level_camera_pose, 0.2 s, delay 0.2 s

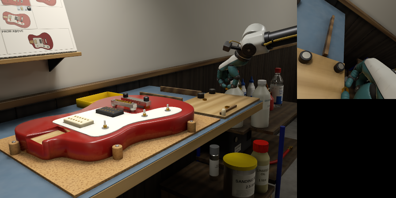R 290 228 1042, 0 100 0, -46 0 89, 3, tips 18 34 106, 18 58 108, 6 45 63, -10 41 57, -22 41 51. Base. Camera 258, -1 24 97, 100 4 0
R573557510500600500454500589003t500500500i500500500m500500500r500500500l500500500 B500500500

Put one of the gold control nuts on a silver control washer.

R571548508500600500454500589001t501507496i501493496r499501499l500501500
